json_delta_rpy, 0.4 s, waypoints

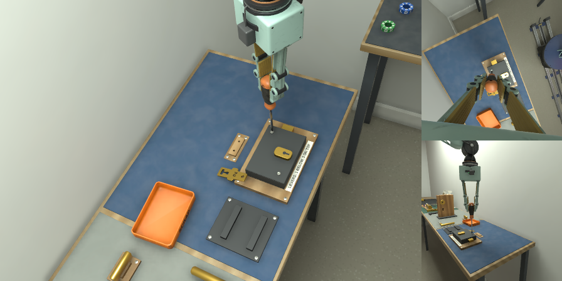R 954 -267 230, 0 -1 -100, -85 53 0, 32. Camera 683 345 990, 35 -46 -82, -88 -45 -13

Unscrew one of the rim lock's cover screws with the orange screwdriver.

{"arm": {"position": {"x": 0.2, "y": -0.3, "z": -0.2}, "rotation": {"roll": 0.0, "pitch": 0.0, "yaw": -39.6}, "grip": 0.01}}
